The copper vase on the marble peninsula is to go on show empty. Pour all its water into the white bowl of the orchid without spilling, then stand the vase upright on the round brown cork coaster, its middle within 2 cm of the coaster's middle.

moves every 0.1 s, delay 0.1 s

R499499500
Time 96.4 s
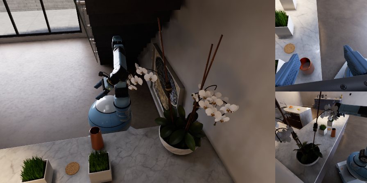C539 R430707502425566493476482596094e462677616

R495500498499499501500
R489502496498498502500
R478506492496495504500
R468511486494493507500
R464520484492491509500
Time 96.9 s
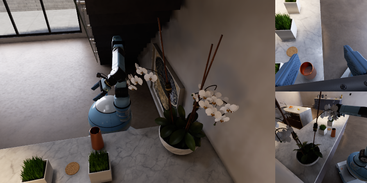C539 R422710498422561485471486595094e461677618

R466531483491489510500
R474540485490488510500
R487547488490488510500
R501550493490488511500
R511550496490488511500
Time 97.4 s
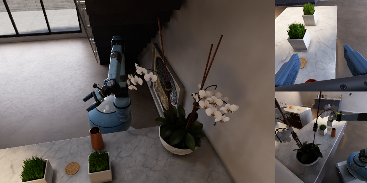C539 R411732491418541460455495589094e460677621

R519549498490488510500
R523547500490488510500
R526546501490489510500
R528545501490489510500
R528541501491489510500
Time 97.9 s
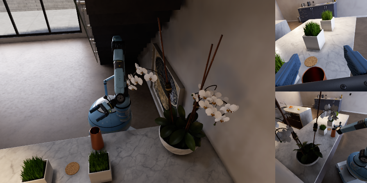C539 R424758491423516438437500578094e462678613

R526536501492490509500
R521529500493492507500
R515520499495495505500
R508511500497497503500
hold
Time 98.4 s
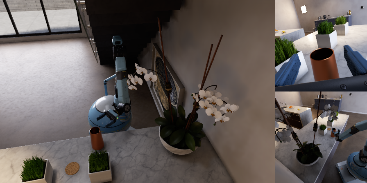C539 R434772491431500428428500569094e465681598

hold
hold
hold
hold
R499498500
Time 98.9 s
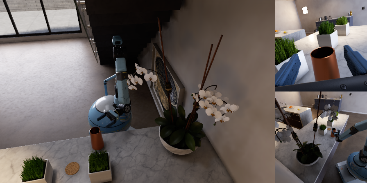C539 R434772491431500428428500569094e465681597

hold
hold
R499499500
R496503497
R492509492
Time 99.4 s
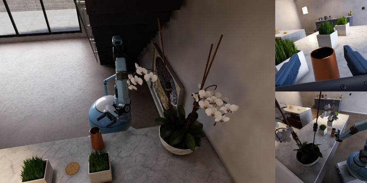C539 R433772491431500428428500569094e465681597

R486517485
R481522480e495512463
R478525477
R478523478
R481520480
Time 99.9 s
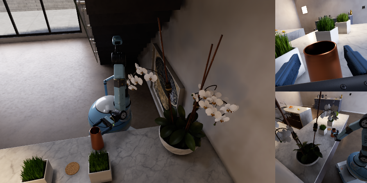C539 R424784480431500428428500569094e464687578

R482517483
R487513487
R491509491
R495504496
R498500499
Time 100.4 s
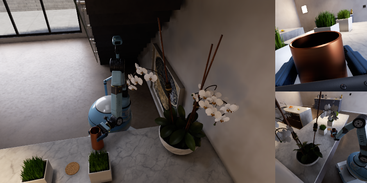C539 R418790474431500428428500569094e462692569

hold
R500499500500500500460
R500499500500500500460
R500499500500500500460
R500499501500500500460
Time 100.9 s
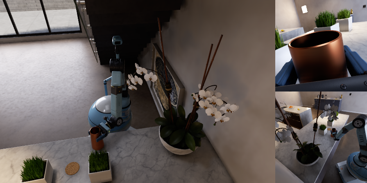C539 R418790474431500428428500569088e462692569

R500499501500500500490
R500499501500500500490
R500499501500500500490
hold
hold
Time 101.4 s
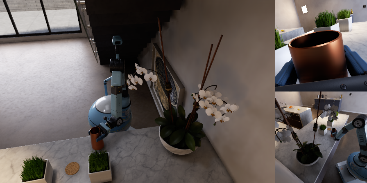C539 R418790474431500428428500569088e462692569

hold
hold
R500493500
R501487501
R503477501
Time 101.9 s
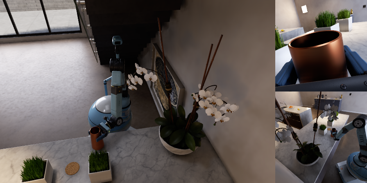C539 R418788474431500428428500569088e462691570

R505470500500499500500
R512463501500496500500
R520460503500493500500
R529459508499492500500
R535461512499491500500
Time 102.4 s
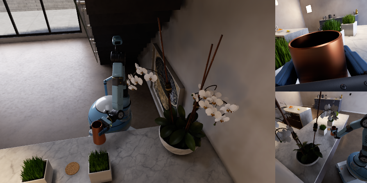C539 R428769476438500421421500562088e463683590

R540463517500491500500
R541465520500491500500
R541468524500491500500
R540471526500491500500
R541472528500491500500
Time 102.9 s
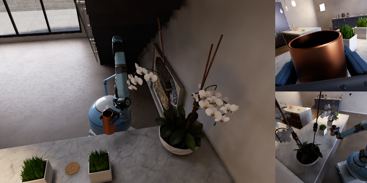C539 R450753488452500412412500548088e462677617

R540473528499491500500
R541473529499491500500
R540474529500491500500e493502549
R541474531500491500500
R541475531500491500500
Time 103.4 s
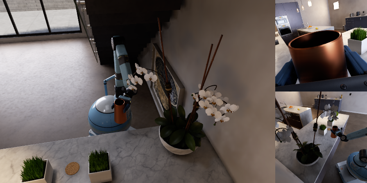C539 R470741502465500406406500535088e458678643

R542476530500491500500
R542476529500491500500
R543477529500491500500
R544477528500491500500
R545478527500490500500
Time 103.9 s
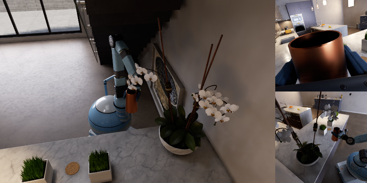C539 R493730518481500402402500519088e452681661

R546478525500491500500e493506518
R548480523500491500500e496504511
R551482520500491500500
R551483518499491500500
R553485514499491500500
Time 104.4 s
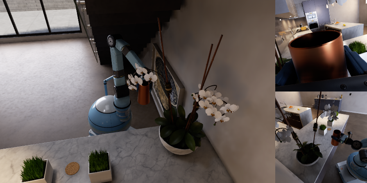C539 R519721531497500400400500503088e449683666

R555487510500490500500
R556489505500490499500
R556492500500491497500
R557495495501491494500
R556497491501491491500
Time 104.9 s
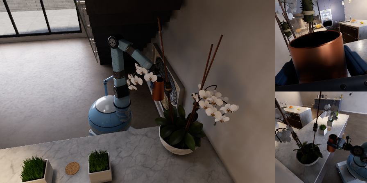C539 R552716533516500401401507484088e455679651

R555498487502491489500
R554501483503490487500
R553502481503490486500
R552503478504491485500
R550504477505491485500
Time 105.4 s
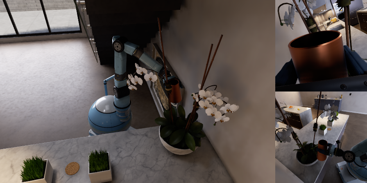C539 R578718525530500405409529471088e468677628

R544503478505492486500
R537502481504493487500
R527500486503495490500
R518499491502496493500
R508498496
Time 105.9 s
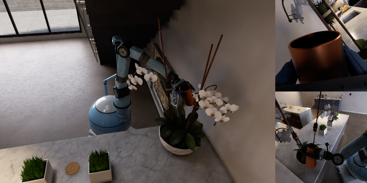C539 R596719516541500409420549464088e477679612

hold
hold
R499497500501500499500
hold
hold
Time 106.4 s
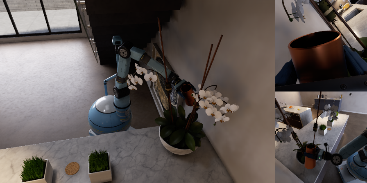C539 R597719516541500409421550464088e478679612

R503497493502500495500
R507496485504500490500
R510498479506500487500e508505478
R511498479507500485500
R511500477508500483500
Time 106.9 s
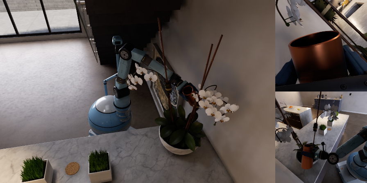C539 R601719508541500409431565469088e481681604

R511501479507500482500
R509505479507500482500
R508507480508500483500
R506508482508500483500
R504509486507500484500
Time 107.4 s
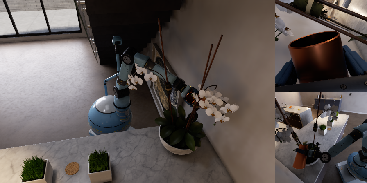C539 R606723497541500409455587480088e486685592

R503508490507500484500
R501507492507500485500
R500505494506500486500
R498504495506500488500
R498502496505500489500
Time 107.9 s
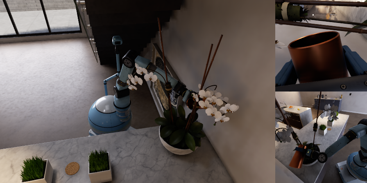C539 R607728492541500409479597491088e488687587

R497499498504500490500
R498498499504500491500
R497497500503500492500
R498497500503500493500
R498497500503500495500
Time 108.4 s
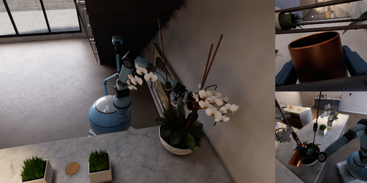C539 R606729491541500409493600497088e487687586

R498497500502500495500
R497497500502500495500
R498497500502500496500
R498495500502500496500
R498496500502500496500
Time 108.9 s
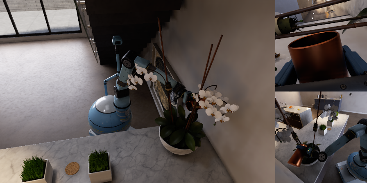C539 R606728491541500409499600500088e487687586

R498496500502500496500
R499496501502500496500
R498495501502500495500
R498495500502500495500
R498496500502500496500
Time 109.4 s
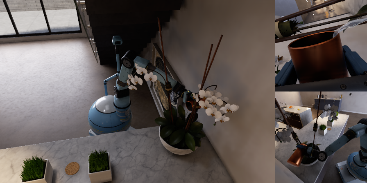C539 R605727491541500409506600503088e486687586

R498496500502500496500
R498496500502500495500
R498496500502500494500
R497496500502500494500
R496495500502500494500
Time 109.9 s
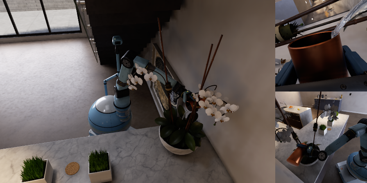C539 R604726490541500409513599506088e485687586

R497495499503500494500
R497495499504500493500e496500497
R497495499504500492500
R496495499503500492500
R497495500503500493500
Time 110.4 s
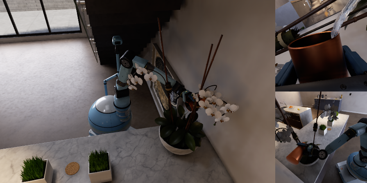C539 R603725490541500409525596511088e483687586

R496495500503500494500
R497496500502500495500
R498497500501500497500
R499498500
hold
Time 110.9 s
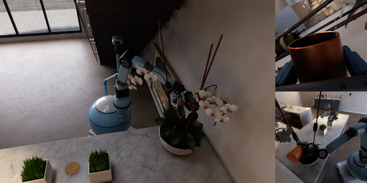C539 R602724489541500409531594514088e483686586

hold
hold
hold
hold
R501499501499500503500
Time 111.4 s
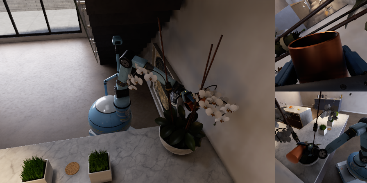C539 R602725489541500409531594514088e483686586

R503500502497500507500
R506503504494500514500
R507505504491500519500
R508506505490500523500
R507504505489500524500
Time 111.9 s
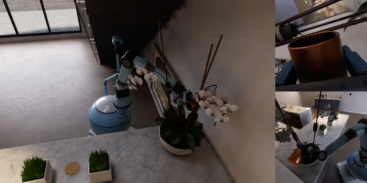C539 R606728491541500409501600501088e486687586

R505497507489500524500
R502490509489500524500
R498483515489500525500
R494481520489500525500
R490481527489500524500
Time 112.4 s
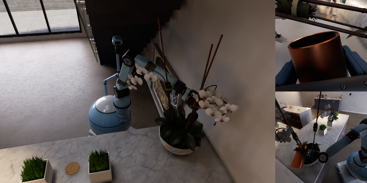C539 R606723498541500409451584478088e487685593

R486483531489500524500
R482488535489500525500
R478493537490501525500
R468494541491505523500
R457493543492510522500
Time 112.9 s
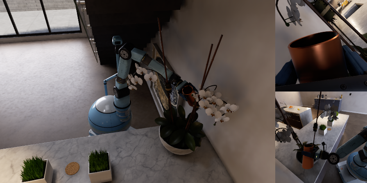C539 R593719518537500407418548468088e477679612

R444489537493513522500
R436487527494515521500
R429486517495515520500
R427489509497515519500e472501549
R425493502499514516500e477503547
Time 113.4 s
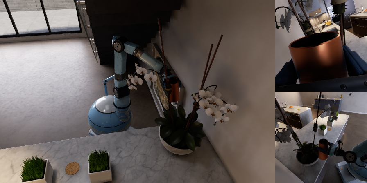C539 R562714528515500401402513485087e461677638

R426498498499514512500
R426502493500514507500
R427506490501514502500
R428510486501513499500
R429513483500512499500
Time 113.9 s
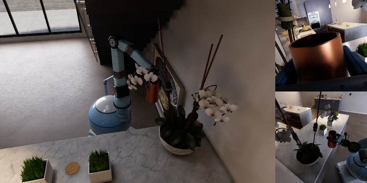C539 R523716524491501400400501509087e453680656

R430515481500512500500
R431517480500512500500
R433519477500511499500
R435521475500511499500
R436522473500511499500
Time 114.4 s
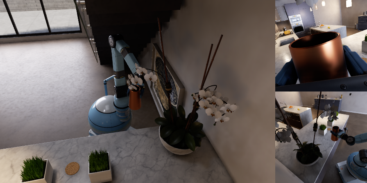C539 R488726513471501404404501529087e453680656

R437523472500510500500
R438523470500509500500
R440523469500509499500
R441524466500509499500
R442523465500508500500
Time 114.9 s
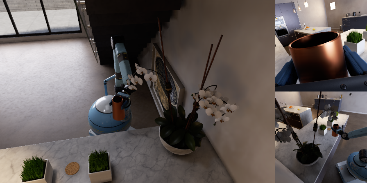C539 R456739497456501410410501544087e458677639

R443523463500507500500
R444521461500507500500
R446521459500507500500
R447520458500506499500
R448519456500505499500e496511437
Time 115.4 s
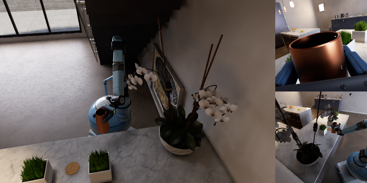C539 R428751476445501416416500555087e461678610

R449519454500505500500e492514437
R450519452500504500500
R453518452500503500500
R456518453500503500500
R460518456
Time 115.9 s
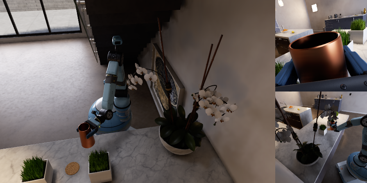C539 R402762451439501420420500561087e457687579

R471516465500501499500
R481511477
R491505489
hold
hold
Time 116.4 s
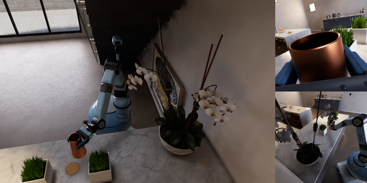C539 R394767440439501421421500561087e454693567

hold
R500498500499500501500
hold
hold
hold
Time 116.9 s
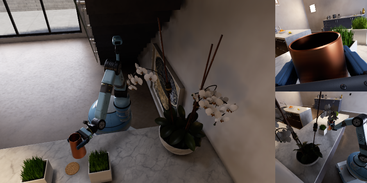C539 R394767440439500421421500561087e454694566

hold
R499499500
R496501496
R492503491
R487507484
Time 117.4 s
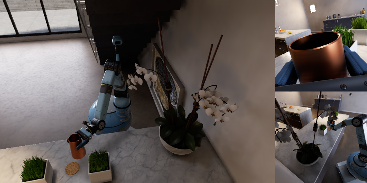C539 R392768438439500421421500561087e453695564

R483511478499500499500e488515478
R481515476
R481516478499500499500
R486518480499500499500
R488519484
